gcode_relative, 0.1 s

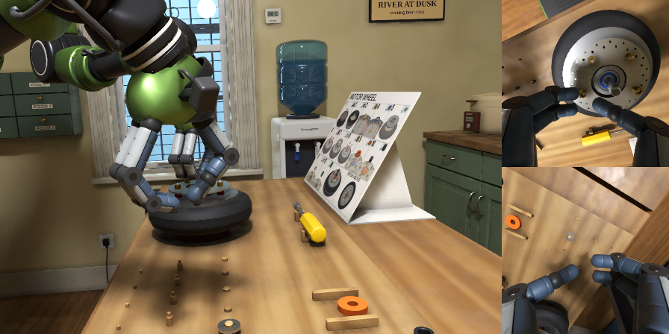R 445 -382 169, 0 0 -100, -85 -52 0, 16, tips 0 -17 130, 12 16 131, -12 16 131. L 446 -50 130, 0 0 -100, 45 90 0, 16, tips 0 17 129, 12 -16 131, -12 -16 131. Base. Camera 486 -800 284, 7 98 -18, 100 -8 -4

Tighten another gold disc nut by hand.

T1 G91 G1 X0.0 Y0.0 Z0.0 A0.0 B0.0 C0.0 S16.5
T2 G91 G1 X0.0 Y0.0 Z0.0 A0.0 B0.0 C0.0 S16.6
